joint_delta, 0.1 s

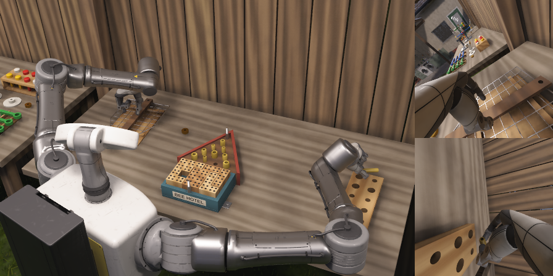R joints 66 72 -67 99 44 -48 7, 786 -405 74, 43 -50 -76, 76 65 0, 1, tips 18 39 121, 19 65 123, 7 48 68, -11 46 60. L joints 94 74 -97 101 86 -106 151, 614 483 71, 0 0 -100, 33 -94 0, 25, tips 14 -22 134, 17 -79 136, 6 -47 80, -11 -44 71. Torso joints 583. Base. Camera -511 -834 1188, 62 51 -60, 61 -79 -4

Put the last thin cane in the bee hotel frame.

R530510507499612486467499t500505499i500496499m500500500r500500500 L500500500500500500500501t500500501i500500500m500500500r500500500
